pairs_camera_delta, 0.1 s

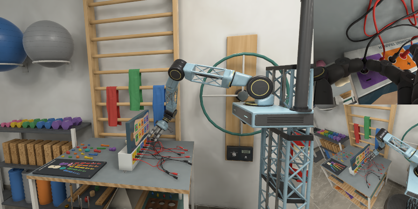R -26 292 1638, -54 82 -18, -10 -27 -96, 4, tips 0 -17 159, 30 94 176, 0 10 161, -30 94 176. Camera 1394, -4 -99 -15

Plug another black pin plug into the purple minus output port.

position x=-1 y=+0 z=+0 rotation rx=+0.0 ry=+0.3 rz=-0.2 grip=-4 thumb thumb_x=+0 thumb_y=+9 thumb_z=-6 index index_x=+0 index_y=+0 index_z=+0 middle middle_x=+0 middle_y=-14 middle_z=-9 ring ring_x=+0 ring_y=+0 ring_z=+0
